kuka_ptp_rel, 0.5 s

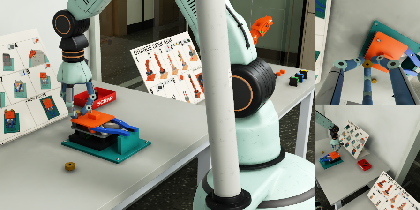R joints -6 19 107 -2 45 -168, 446 46 943, 0 0 -100, -100 9 -1, 19, tips 0 -17 146, 15 9 146, -16 9 146. Torso joints 252. Base. Camera -450 970 1443, 52 -78 -35, -83 -56 1

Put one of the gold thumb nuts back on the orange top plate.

PTP_REL {A1 0.24, A2 0.55, A3 -0.03, A4 0.49, A5 -0.30, A6 28.43}
GRIP(4.4)
